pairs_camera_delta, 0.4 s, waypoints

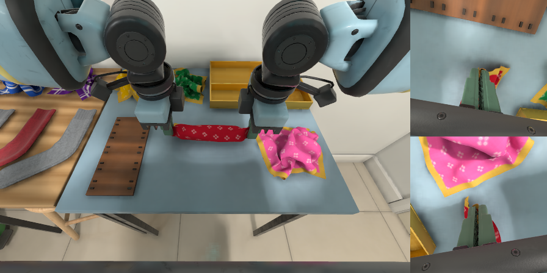R 107 -10 390, 0 55 84, -4 84 -55, 3. L -84 -18 395, 1 54 84, 4 -84 54, 3. Base. Head 0 54. Camera 370, 0 -58 -81

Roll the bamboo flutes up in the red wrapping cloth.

R: position x=-12 y=-7 z=-19 rotation rx=+5.0 ry=-0.5 rz=-0.9 grip=-2 | L: position x=-13 y=-4 z=-21 rotation rx=+4.9 ry=-0.6 rz=-0.8 grip=+2
